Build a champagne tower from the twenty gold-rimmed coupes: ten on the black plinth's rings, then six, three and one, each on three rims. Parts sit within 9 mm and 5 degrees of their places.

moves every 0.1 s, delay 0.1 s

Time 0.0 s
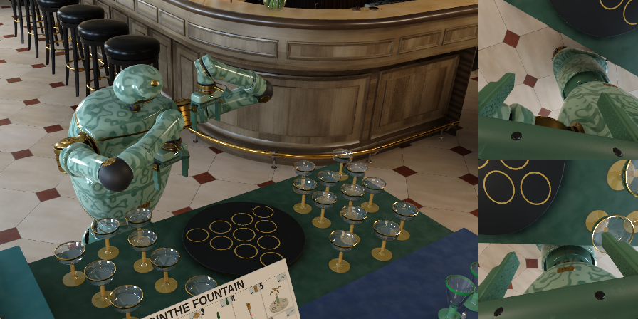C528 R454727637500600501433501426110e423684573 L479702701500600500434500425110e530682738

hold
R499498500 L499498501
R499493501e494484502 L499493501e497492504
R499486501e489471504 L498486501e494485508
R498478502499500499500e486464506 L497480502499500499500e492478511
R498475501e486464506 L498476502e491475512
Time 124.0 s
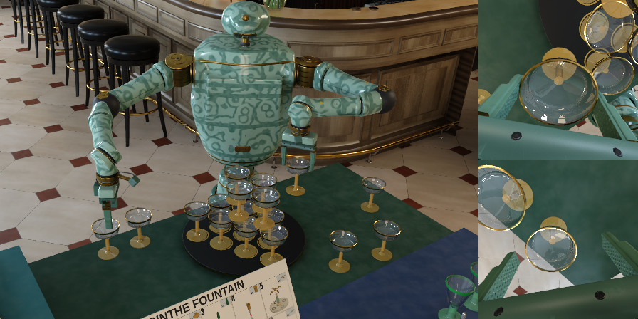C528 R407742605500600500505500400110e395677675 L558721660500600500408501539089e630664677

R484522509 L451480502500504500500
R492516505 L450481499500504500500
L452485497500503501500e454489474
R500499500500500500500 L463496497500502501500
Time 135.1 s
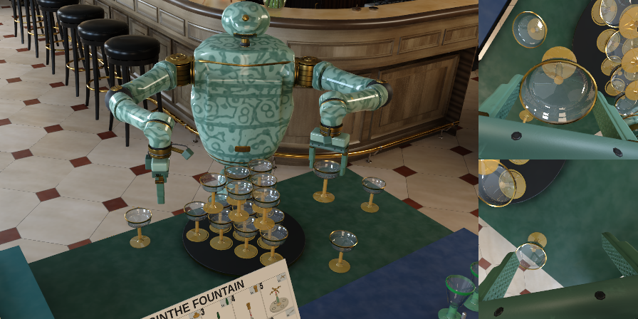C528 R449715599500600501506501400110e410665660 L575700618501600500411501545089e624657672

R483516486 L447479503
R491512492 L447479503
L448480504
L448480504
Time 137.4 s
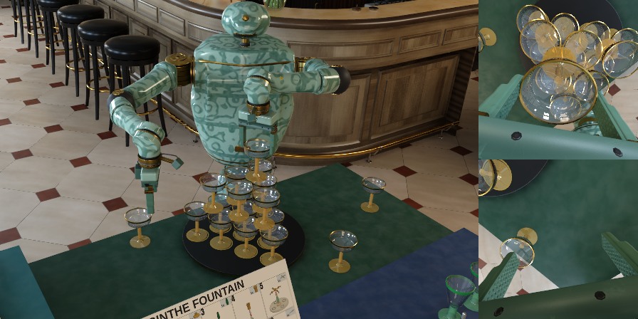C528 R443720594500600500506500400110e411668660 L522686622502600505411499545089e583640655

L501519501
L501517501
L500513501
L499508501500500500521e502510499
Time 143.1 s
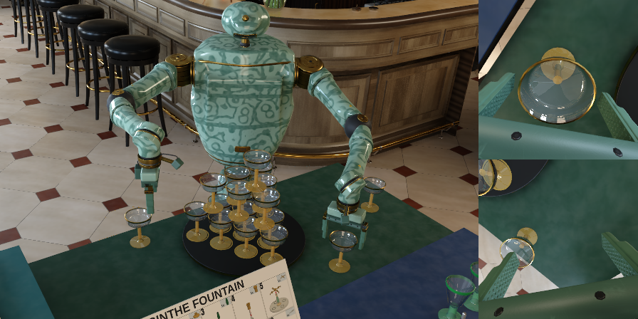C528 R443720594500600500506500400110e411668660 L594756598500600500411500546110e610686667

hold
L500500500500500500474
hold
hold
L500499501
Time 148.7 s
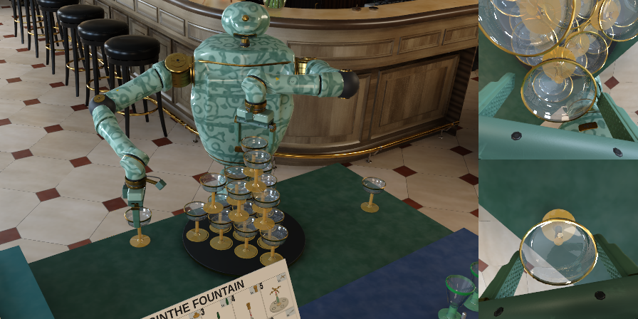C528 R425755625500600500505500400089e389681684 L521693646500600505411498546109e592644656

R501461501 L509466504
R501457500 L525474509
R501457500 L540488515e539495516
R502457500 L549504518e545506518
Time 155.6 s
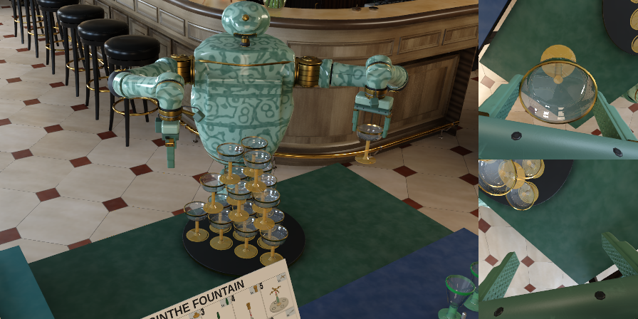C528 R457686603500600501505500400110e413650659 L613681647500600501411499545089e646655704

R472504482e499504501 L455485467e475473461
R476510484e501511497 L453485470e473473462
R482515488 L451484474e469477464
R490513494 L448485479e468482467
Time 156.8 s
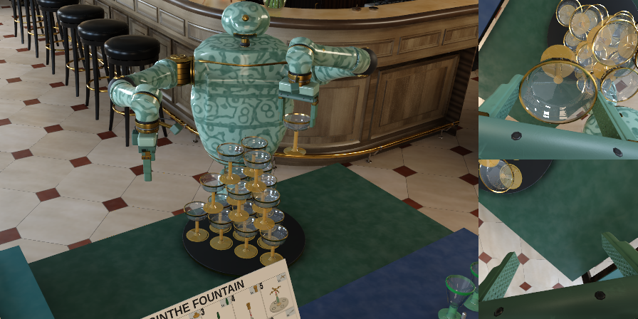C528 R443692594500600500505500400110e413655658 L548663625500600500411500546089e604628666

L444488512
L446490514
L451494515499500501500e463496494
L463503512
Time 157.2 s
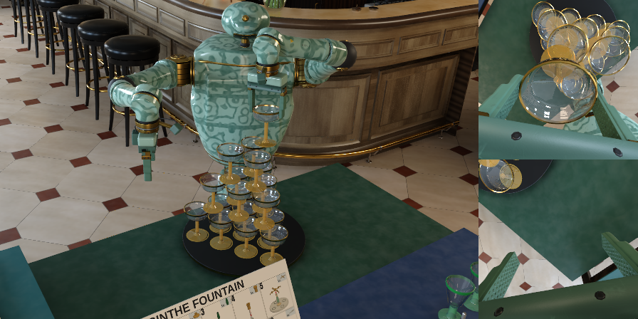C528 R443692594500600500505500400110e413655658 L525658630501600500411501546089e586622663

L477510508
L490509504
hold
hold
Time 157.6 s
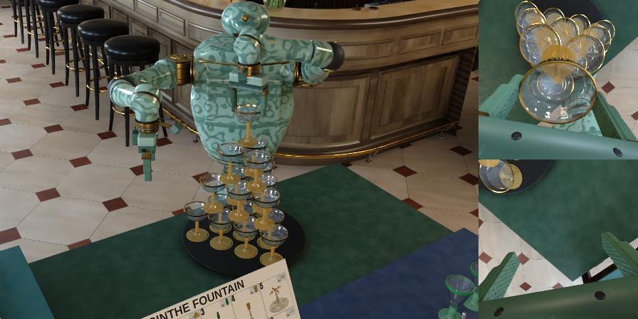C528 R443692594500600500505500400110e413655658 L514661634501600500411501545089e578624661

hold
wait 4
R500498501 L501500501
R500495501e500496501 Le501500500
R500491501e501491502 L500500501e501498500
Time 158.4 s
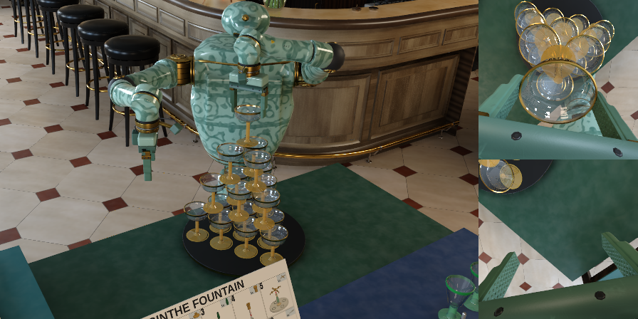C528 R443691594500600500505500400110e413655658 L514661634500600500411500546089e579624661

R500487501e502487503 Le501496499
R500485501e503484503 Le502495499
R501483501e503482503 Le502495499
R501481501499500500500e504481503 Le502494500
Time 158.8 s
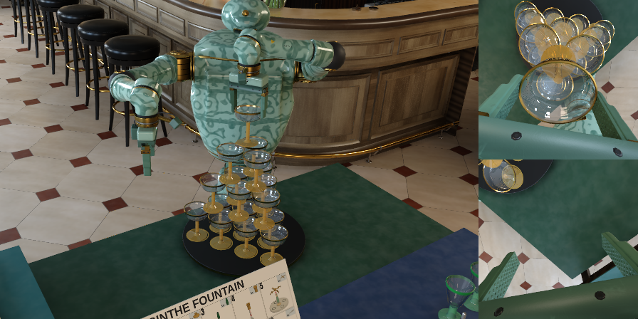C528 R442687594500600500505500400110e414650659 L514661634500600500411500546089e579622661

R501479501e504480503 Le502493500
R500478501e505478503 L500499502e503492500
R500480501e506479502 Le502493500
R500481500e506481502 Le501494501
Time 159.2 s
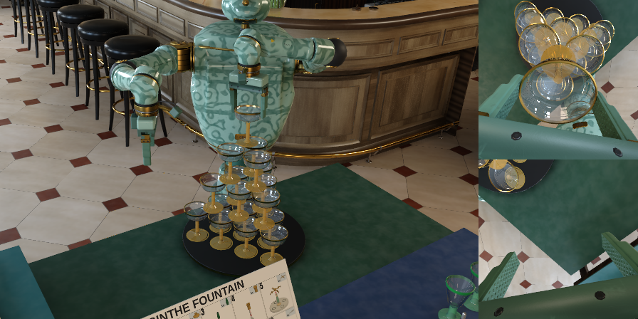C528 R443678594500600499505499400110e416641660 L514661634500600500411500545089e580620661

R500483500e505483501 Le501495501
R500485500e504485501 L500499501e501495500
R500488500500500500500e504488501 Le500495501
R500491501 L500498502
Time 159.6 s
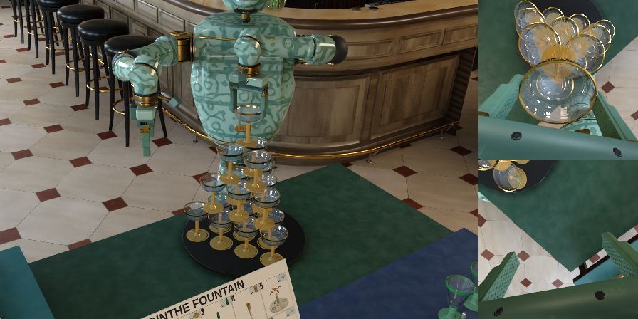C528 R443671594500600499505499400110e418634661 L514661634500600500411500545089e580617661

hold
hold
hold
hold
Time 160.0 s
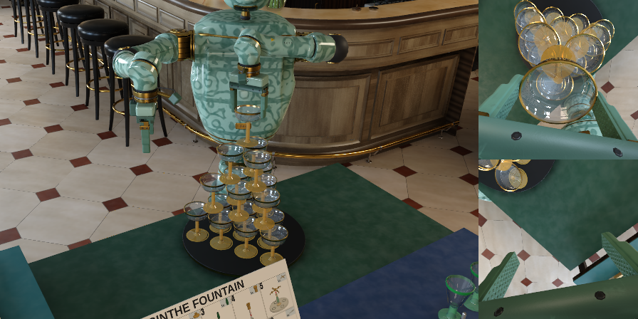C528 R443669594500600500505500400110e418632661 L514661634500600500411500545089e580617661

L500498501505500500500
L500499501510500500500
L499504501
L499509501502500499500
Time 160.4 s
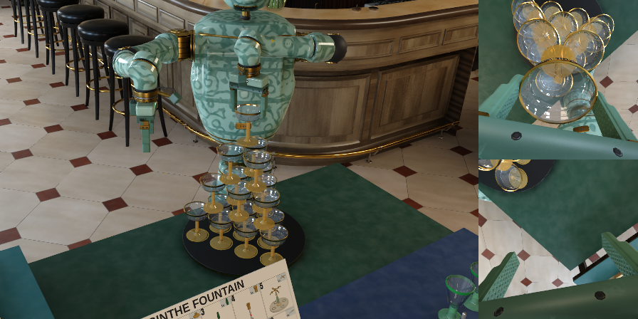C528 R443669594500600499505499400110e418632661 L514661634500600507411497545089e579617661

L500511502
L501510502
L501508501
L500506500500500500521
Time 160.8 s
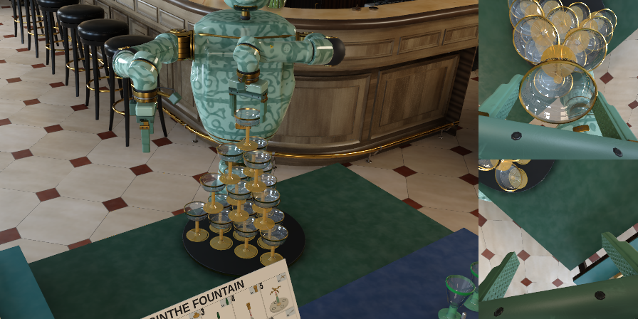C528 R443669594500600499505499400110e418632661 L514665634501600509411497545089e578619660

hold
hold
hold
hold
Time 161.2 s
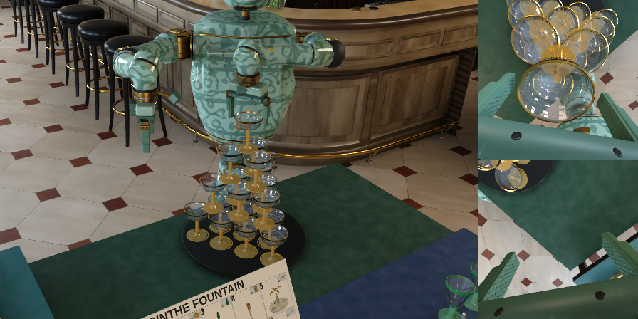C528 R443669594500600500505499400110e418632661 L514667634501600509411497545110e578620660

hold
L500492501
L501483501
L506475505
L513473512
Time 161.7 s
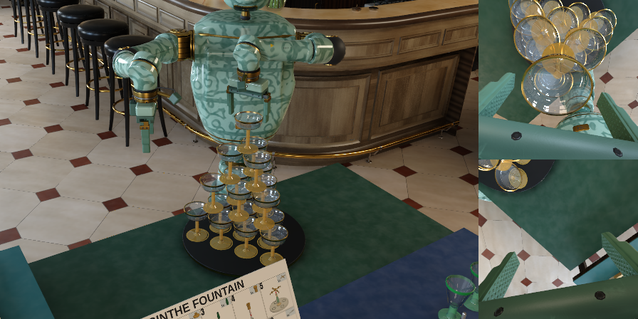C528 R443669594500600500505500400110e418632661 L514663634501600509411497545110e578618660

L526482521499500501500
L536496529498500501500
L542505534497500500500e551501513
R501499500 L542508535498500500500e551505516
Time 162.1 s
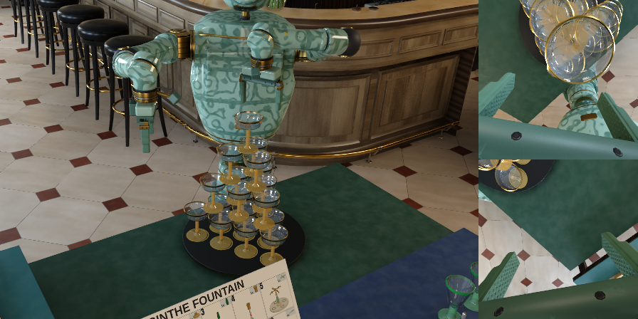C528 R443669594500600500505500400110e418632661 L526658644500600506411497545110e590612664

L542509535498500500500e548505519
L541510534498500500500e547508522
L540514533498500500500
L537520531499500500500
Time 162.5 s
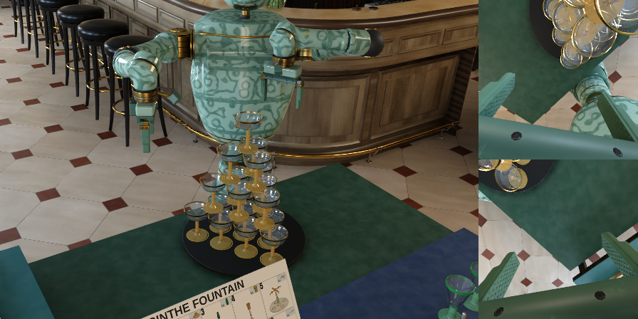C528 R443669594500600500505500400110e419631661 L543662657500600501411499545110e611614672

L527525522
L515526514
L506518506
L502506502500500500500
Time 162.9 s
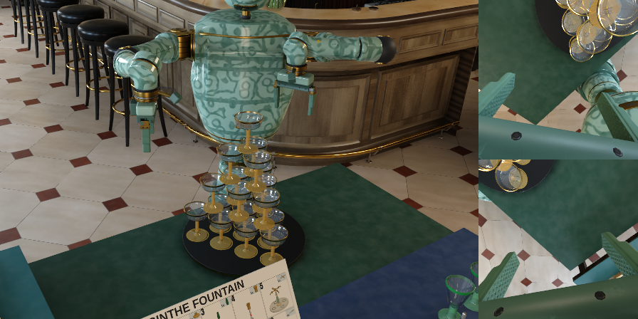C528 R443669594500600499505499400110e419632661 L553672665500600500411500545110e623621678

L500500501
hold
hold
hold
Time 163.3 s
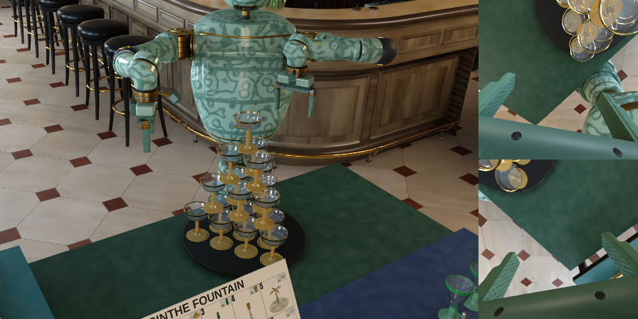C528 R443669594500600499505499400110e419632661 L553672665500600500411500545110e624623679

hold
hold
hold
hold
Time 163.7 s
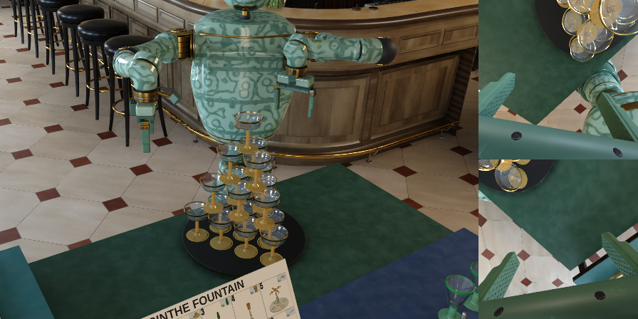C528 R443669594500600500505500400110e419632661 L553672665500600500411500545110e624622679

hold
hold
hold
hold
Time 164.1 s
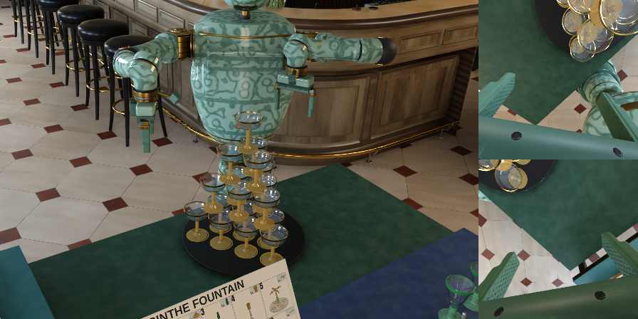C528 R443669594500600500505500400110e419632661 L553672665500600500411500545110e624622679

done
